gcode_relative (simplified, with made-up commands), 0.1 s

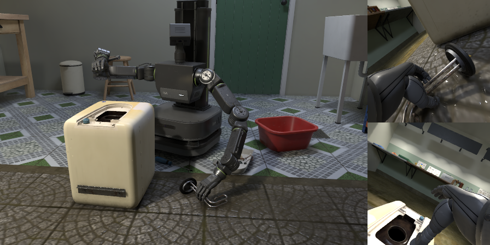R 583 -98 554, 36 53 -77, 74 35 58, 81, tips 13 -21 98, 18 99 98, 3 100 99, -11 100 96, -24 97 79. L 540 409 29, 10 -22 -97, -89 41 -19, 40, tips 13 -13 104, 17 -66 105, 3 -66 105, -11 -66 102, -23 -68 92. Base. Camera 1614 914 779, -83 -47 -31, -49 87 0

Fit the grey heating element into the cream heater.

T2 G91 G1 X0.0 Y0.0 Z0.0 A0.0 B0.0 C0.0 S30.6
